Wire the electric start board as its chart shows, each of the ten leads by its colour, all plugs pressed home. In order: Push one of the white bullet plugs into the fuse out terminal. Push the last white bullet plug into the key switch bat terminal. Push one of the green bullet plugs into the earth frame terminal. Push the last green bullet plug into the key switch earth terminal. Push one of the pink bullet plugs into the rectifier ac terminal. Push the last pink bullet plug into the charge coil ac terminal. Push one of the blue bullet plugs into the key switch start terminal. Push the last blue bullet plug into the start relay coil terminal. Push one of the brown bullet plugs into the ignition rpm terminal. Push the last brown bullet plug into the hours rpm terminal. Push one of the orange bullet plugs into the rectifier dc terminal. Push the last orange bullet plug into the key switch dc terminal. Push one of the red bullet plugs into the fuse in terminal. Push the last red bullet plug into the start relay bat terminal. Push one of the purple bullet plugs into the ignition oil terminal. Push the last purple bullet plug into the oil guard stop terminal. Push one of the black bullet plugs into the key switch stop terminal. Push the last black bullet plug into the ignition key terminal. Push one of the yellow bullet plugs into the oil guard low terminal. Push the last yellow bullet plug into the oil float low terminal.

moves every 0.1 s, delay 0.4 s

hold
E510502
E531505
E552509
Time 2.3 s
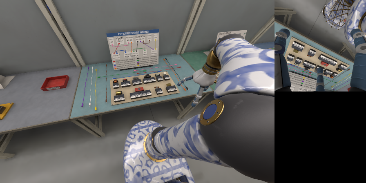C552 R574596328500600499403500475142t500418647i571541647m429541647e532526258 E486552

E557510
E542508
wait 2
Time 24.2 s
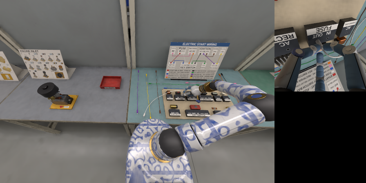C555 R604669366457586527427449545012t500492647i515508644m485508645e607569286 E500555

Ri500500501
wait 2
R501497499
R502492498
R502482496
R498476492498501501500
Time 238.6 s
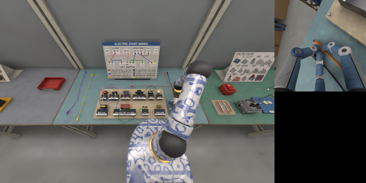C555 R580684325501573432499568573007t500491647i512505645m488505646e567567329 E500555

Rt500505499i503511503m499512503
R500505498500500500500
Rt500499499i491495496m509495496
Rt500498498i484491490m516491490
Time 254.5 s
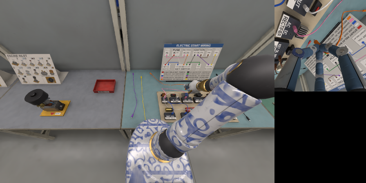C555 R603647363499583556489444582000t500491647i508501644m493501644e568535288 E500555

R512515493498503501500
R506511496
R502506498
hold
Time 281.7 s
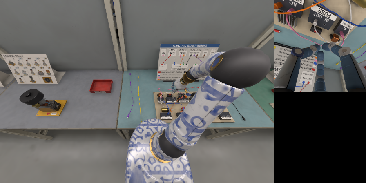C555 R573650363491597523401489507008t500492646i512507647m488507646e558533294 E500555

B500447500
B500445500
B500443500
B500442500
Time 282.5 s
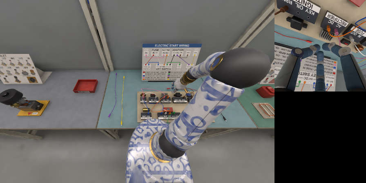C555 R573650363491597523401489507008t500492646i512507647m488507646e554533294 E500555

B500446500
B500449500
B500453500
B500457501
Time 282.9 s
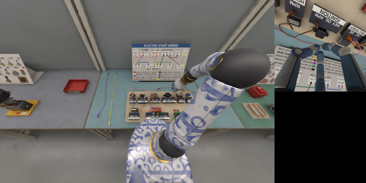C555 R573650363491597523401489507008t500492646i512507647m488507646e557533294 E500555

B500461501
B500466500
B500472500
B500477500
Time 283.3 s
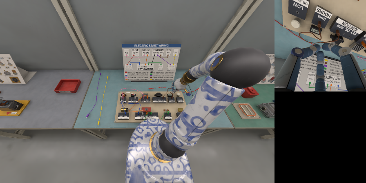C555 R573650363491597523401489507008t500492646i512507647m488507646e557533294 E500555

B500483500
B500490500
hold
hold
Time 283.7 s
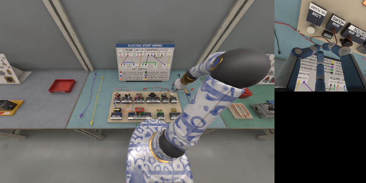C555 R573650363491597523401489507008t500492646i512507647m488507646e557533294 E500555

hold
R495500506
R490500513500497498500
R481501523499491492500
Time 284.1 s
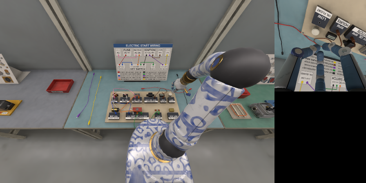C555 R573650363491597523401489507008t500492646i512507647m488507646e557533294 E500555

R474501530497484487500
R470501535496477483500
R469501536494474480500
R469501535493475480500
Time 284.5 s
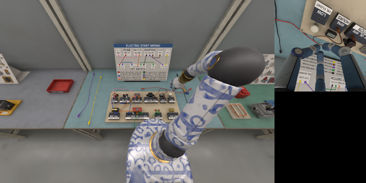C555 R569650369494597522400494501008t500492646i512507647m488507646e555534297 E500555

R472501533494479483500
R479501525496485489500
R486500516497492494500
R494500507
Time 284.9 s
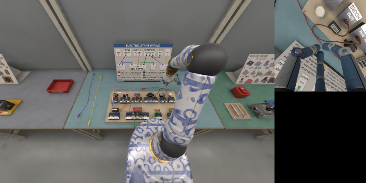C555 R557651383514598515408518466008t500492646i512507647m488507646e543539310 E500555

R498500502500499499500
hold
hold
hold
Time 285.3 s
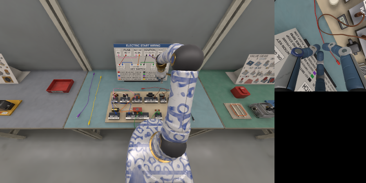C555 R550651391523597512416526452008t500492646i512507647m488507646e538543316 E500555

hold
hold
R501500500
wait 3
R506501499
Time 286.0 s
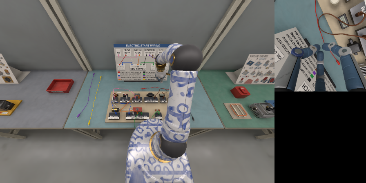C555 R550651391523597513416526452008t500492646i512507647m488507646e538543316 E500555

R515503499501500500500
R529507498502500497500
R540510497504500494500
R549512497506500491500
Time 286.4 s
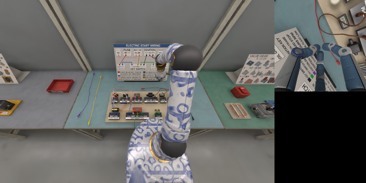C555 R553651391523597513416526452008t500492646i512507647m488507646e538543316 E500555

R554513496507500488500
R556514496508500486500
R556514496509500484500
R556515496509500484500
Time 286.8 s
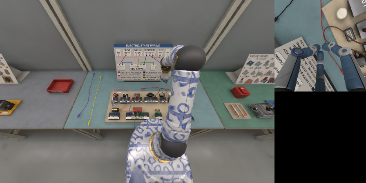C555 R571656390532593519420537454008t500492646i512507647m488507646e541544317 E500555

R556515496509500484500
R556514496509500484500
R555512497509500485500e444575540
R554512499508500486500
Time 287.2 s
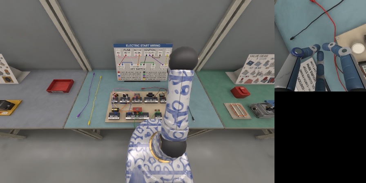C555 R593662389548583528428556459008t500492646i512507647m488507646e535549323 E500555

R549515500507500488500
R533521500505499492500
R517524499
R507519500
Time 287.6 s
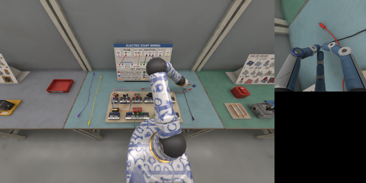C555 R617668387563568536441573466008t500492646i512507647m488507646e518576339 E500555

R502512500
R499505500
R499502500
hold
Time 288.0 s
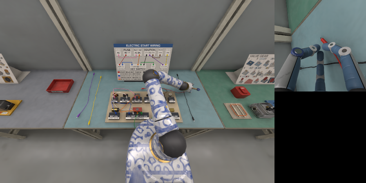C555 R627676387567562540446578469008t500492646i512507647m488507646e517596344 E500555

hold
R501501501
R502502502
R505505503500500499500
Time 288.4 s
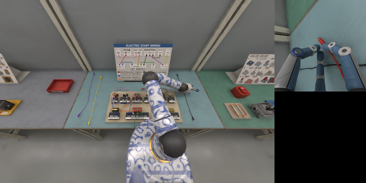C555 R627678387568562540446579469008t500492646i512507647m488507646e517598345 E500555

R507508504
R507510504
R506511503
R504510502
R502507502
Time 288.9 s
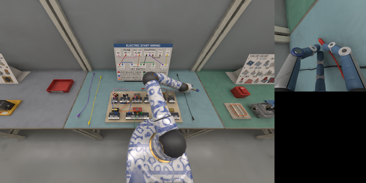C555 R628679388568561540447579469008t500492646i512507647m488507646e518600345 E500555

R501504501
R500503500i499501500
Ri499503501m499502501
Rt500501500i499505501m499504502
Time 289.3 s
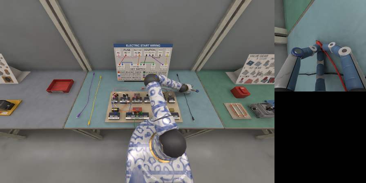C555 R631684390568561540447579469007t500492646i512506646m489506646e520604346 E500555

Rt500502500i499507502m499506503
Ri500509502m499508503
Rt500502500i491500498m509500498
Ri483493490m517493490
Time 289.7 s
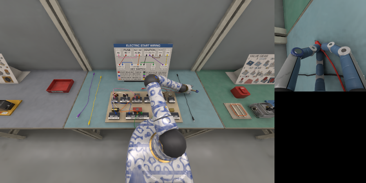C555 R631684390568561540447579469006t500491647i511505646m488505646e520605346 E500555

hold
Ri486496492m513495492
Rm512497493
Rt500502498
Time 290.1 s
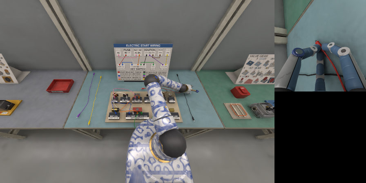C555 R631684390568561540447579469003t500492647i509505646m491505647e520605346 E500555

Rt500502497
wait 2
Rt500502501
Rt500503502
Rt500504502
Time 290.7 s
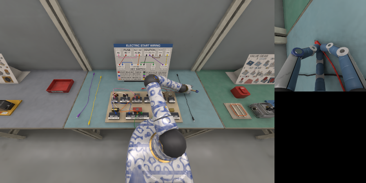C555 R631685390568561540447579469002t500491646i508503645m492503645e520605346 E500555

Rt500505500
Rt500505498
R501499501t500504495
R501494500
R500484500
R498473499500501500500t500499500
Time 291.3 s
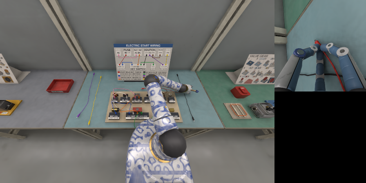C555 R631684390568561540447579469001t500492649i508504646m492504645e520605346 E500555

R493462498501502502500t500498501
R487453498503503504500t500497502
R481446496506505506500t500498502
R477443495508506509500t500499502
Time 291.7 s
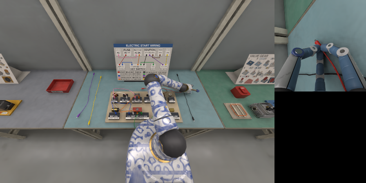C555 R630680390568561540447579469001t500493646i508504645m492504645e520598345 E500555

R475444494509507511500t500502501
R473444494509508512500
R470446494509509512500
R465449493510510513500t500502497
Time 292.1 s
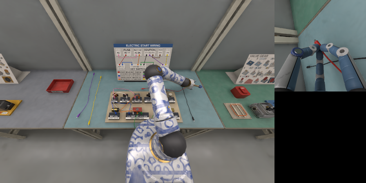C555 R624659388566563540440577477002t500490648i508504645m492503645e519571337 E500555

R457457492511511515500t500503495
R451467492511512516500t500501495
R445479491511513516500t500504494
R442489491510513516500t500502499
